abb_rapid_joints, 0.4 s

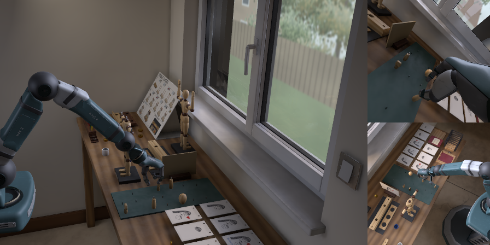R joints -8 24 113 5 3, 611 95 116, 1 3 -100, 99 10 2, 15, tips 15 26 124, 15 68 126, 6 43 74. Torso joints 560. Base. Camera 380 -1376 1004, 21 90 -39, 98 -21 4
MoveAbsJ [-8.0,24.2,113.1,4.6,2.8], vmax, fine, tool0;
g_MoveTo 14.6;
Set_thumb [15.0,26.3,124.3];
Set_index [15.0,68.2,125.6];
Set_middle [5.9,43.5,73.8];
Set_torso [559.6];
Set_base [0.0,0.0,0.0];

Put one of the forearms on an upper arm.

MoveAbsJ [-5.9,29.1,114.2,-0.7,0.0], vmax, fine, tool0;
g_MoveTo 14.3;
Set_thumb [15.2,26.2,124.4];
Set_index [14.8,67.8,125.5];
Set_middle [5.7,43.6,73.8];
Set_base [-0.1,0.0,0.0];
